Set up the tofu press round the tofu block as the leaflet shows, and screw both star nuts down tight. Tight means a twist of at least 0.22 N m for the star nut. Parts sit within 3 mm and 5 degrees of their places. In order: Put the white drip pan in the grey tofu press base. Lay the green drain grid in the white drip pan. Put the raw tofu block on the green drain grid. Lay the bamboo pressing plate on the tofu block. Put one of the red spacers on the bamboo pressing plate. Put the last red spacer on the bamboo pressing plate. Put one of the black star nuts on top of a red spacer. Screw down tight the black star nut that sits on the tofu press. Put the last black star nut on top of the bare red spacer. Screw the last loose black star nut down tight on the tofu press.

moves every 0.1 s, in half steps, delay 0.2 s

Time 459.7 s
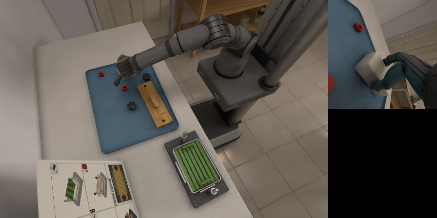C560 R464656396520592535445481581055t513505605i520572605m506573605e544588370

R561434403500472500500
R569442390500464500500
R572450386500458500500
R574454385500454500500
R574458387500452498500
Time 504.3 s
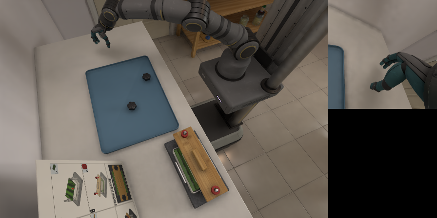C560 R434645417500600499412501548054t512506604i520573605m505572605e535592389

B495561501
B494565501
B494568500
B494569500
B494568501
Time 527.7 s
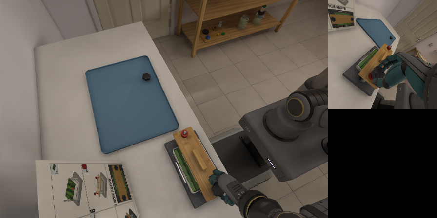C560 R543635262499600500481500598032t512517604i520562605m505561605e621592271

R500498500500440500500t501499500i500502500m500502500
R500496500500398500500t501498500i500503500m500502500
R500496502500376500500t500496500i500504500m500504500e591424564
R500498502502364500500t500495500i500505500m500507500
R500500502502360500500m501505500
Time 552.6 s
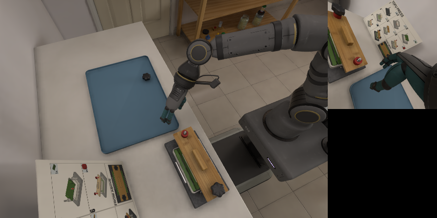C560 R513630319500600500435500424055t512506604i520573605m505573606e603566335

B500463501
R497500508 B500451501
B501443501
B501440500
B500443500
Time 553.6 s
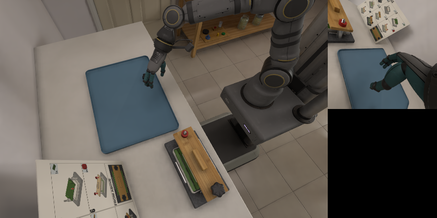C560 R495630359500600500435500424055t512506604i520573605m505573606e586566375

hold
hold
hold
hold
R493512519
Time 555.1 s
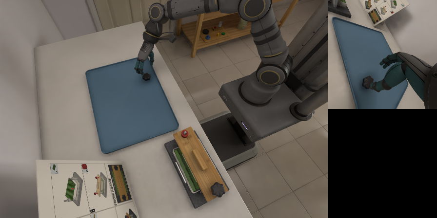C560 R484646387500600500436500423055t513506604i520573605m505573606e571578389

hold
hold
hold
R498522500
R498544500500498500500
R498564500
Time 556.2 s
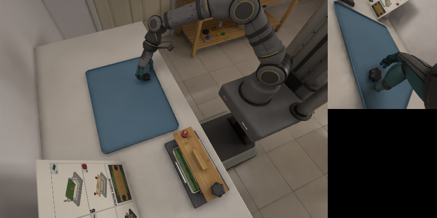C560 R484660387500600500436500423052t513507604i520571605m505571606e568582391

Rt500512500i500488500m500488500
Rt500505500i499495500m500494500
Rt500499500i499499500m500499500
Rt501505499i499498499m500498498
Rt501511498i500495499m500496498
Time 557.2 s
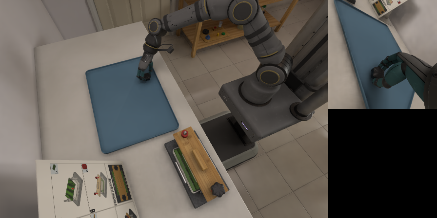C560 R484661387500600500436500423032t513516605i520561605m505561605e567583392

R513436472500484500500
R525424445500468500500
R538426419500444500500
R547432401500426500500
R551442393500416498500
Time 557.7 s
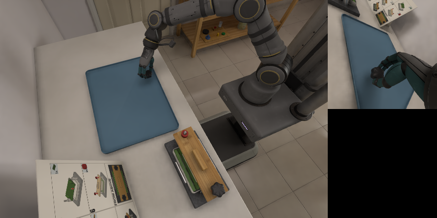C560 R488649379499600500451500413032t512516605i520561605m505560606e571578388

R551450391498412498500
R551458391498410498500
R551464391498408498500
R551466389500408500500
R551470389500408500500
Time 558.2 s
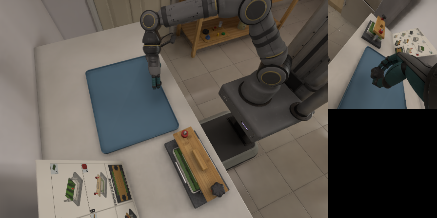C560 R499638355500600500515500401032t512516605i520561605m505560606e569577382

R554472387500410500500
R556476386500410498500
R559476380500412498500
R559480378500416498500
R554484383498426500500
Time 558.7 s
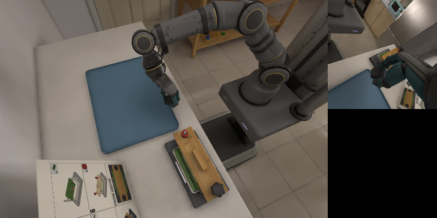C560 R511632330500600500575500434032t512516605i520561605m505560606e563580371

R550490397498438500500
R538494417500456500500
R528496440500470500500
R516498466500484500500
hold
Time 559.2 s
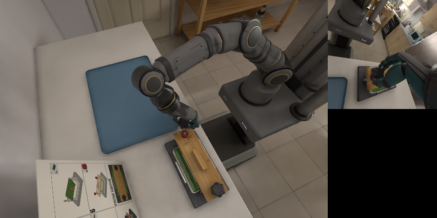C560 R522629307500600500597500475032t512516605i520561605m505560606e559585357

hold
hold
hold
hold
R500498502
hold
hold
R500498502
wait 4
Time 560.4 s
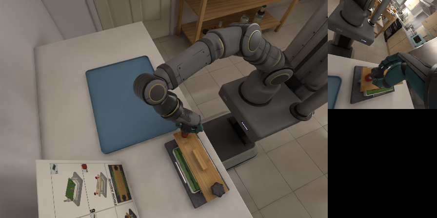C560 R522629307500600500597500476032t512516605i520561605m505560606e559585356

R500508500498500500500
R500516500498500502500
R500520500
R500518500498506502500
R498512500498536500500
R498504500500574500500
R498500502500608500500
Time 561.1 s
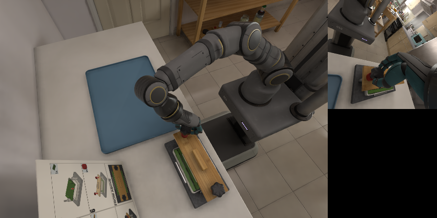C560 R522633306499600499596500470032t512516605i520561605m506560606e560584358

R498500502500626500500
R498498502500636500500
R498498502500638500500
R497500504500640500500
R497500504498638500500
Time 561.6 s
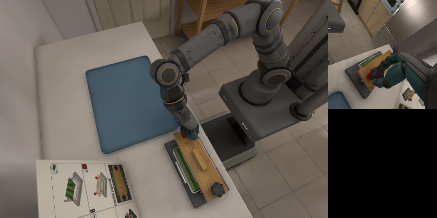C560 R522633306498600501534501406032t511516605i520561605m506560606e577569367

R497500504500638500500
R497500506500636500500
R497498506500622502500
R497498504498606502500
R499498504500596502500
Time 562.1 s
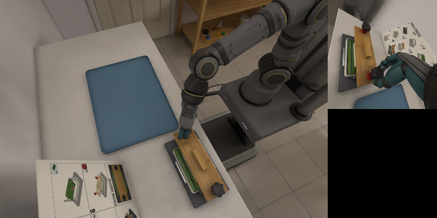C560 R522633307500600502437502423032t512516605i520561605m506560606e602561362

R500500502500594500500
R500500502502594500500
R500500502502596500500
R499500504502606500500e429508510
R499498504500618502500
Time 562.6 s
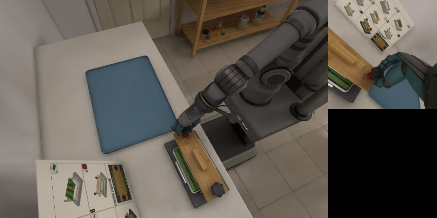C560 R522633307502600501403502477032t512516605i520561605m506560606e604561360

R499498504500628502500
R500498502502634502500
R500500502502636500500
R500500502502636500500
R500500502502630498500t503513498i500494499m499494498
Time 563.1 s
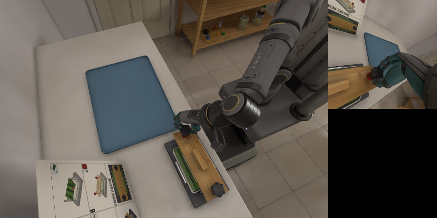C560 R522633307502600499423502564032t512516605i520561605m506560606e580569357

R500500502502616498500
R500500502502580498500e471538455
hold
hold
hold
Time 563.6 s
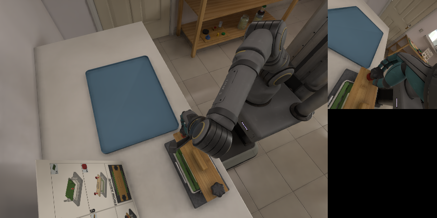C560 R523633307501600499497501600032t511515605i521560605m505559605e569579346

hold
Rt502507499i500497500m500498499
R497496504500494500500t500501500i500499500m500499500e509494497
R497496504500464500500t500499500i500501500m500501500e529474507
R498498502500424500500t500499500i500502500m500502500
R498498502498390500500t500499500i500503500m500503500
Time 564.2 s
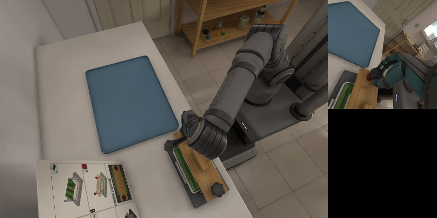C560 R522633307501600500493501600034t511513605i521561606m505560606e571577345

R500498502500370502500t500498500i500503500m500503500
R500498502500362502500t500493500i500508500m500508500
R500500500500360502500t501494500
R500500500500362500500t501498500i499505500
R500500500498368500500m501502500
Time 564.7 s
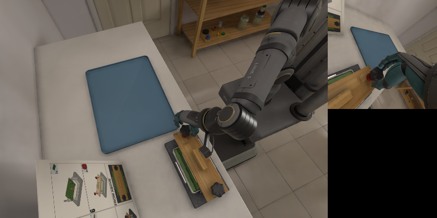C560 R522633307501600501410501543049t512507605i521569606m505568606e590564357

R500500500498380502500
R498498500496396501500
R496496501496408501500
R494496501496412501500
R496496501498412502500
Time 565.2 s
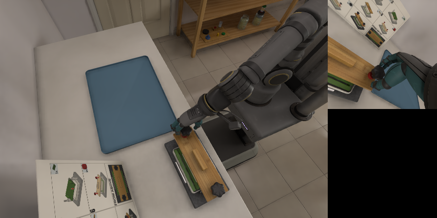C560 R523634307501600501406502466048t512509605i520570606m506569606e606561361

R496498499498412502500
R496498499498404500500
R496500497498386500500
R496498497498368500500
R498498500498360500500
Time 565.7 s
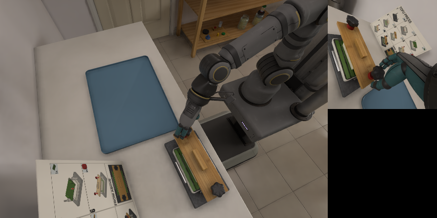C560 R522633307500600501451501413048t512509605i520570606m506569606e599562363

R498498502498356500500e375544505
R500500502498358500500
R498500502498358498500
R500502502500358498500
R497502504500362498500t500504500i500496500m500495500
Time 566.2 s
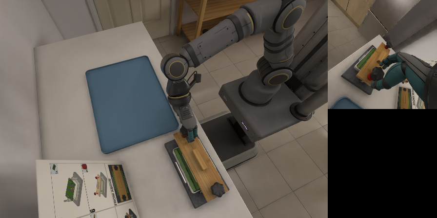C560 R522633307499600500554500416048t512509605i520570606m506569606e574571362

R499502504502372500500t500510500i500490500m500489500
R499500504502398500500t500511500i500489500
R500500502502440500500t500506500i500494500m500494500
Rt500501499m500498499
R497500504502494500500t500506498i500496499m500496498
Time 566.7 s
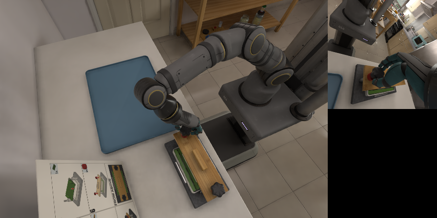C560 R522633307500600499599500487034t513516605i520562606m506562606e560586352

Rt501512497i499494498m500493497
Rt501515497i499492498m500491497
R498500502500518500500
R500500502500554500500
R500498502500592500500
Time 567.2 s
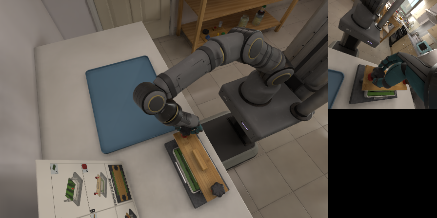C560 R522633307500600500599500488032t513517604i520561605m506562605e559586352

R500498502500622500500
R498498502500636500500
R498498502500642500500
R498500502498644500500
R498500502498644500500
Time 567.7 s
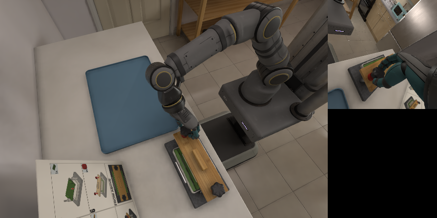C560 R522633307500600501556501417032t513517604i520561605m506562605e573572363

R497500504500644500500
R497500504500644500500
R497500504500634500500
R497498504498618502500
R497500504500600502500
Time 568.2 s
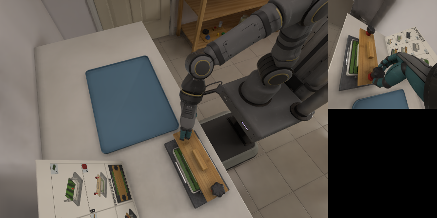C560 R522634307501600501452501412032t513517604i520561605m506562605e599562363

R499500504500592502500
R499500504500588500500
R499500504500588500500
R499500504502590500500
R499500504502604500500
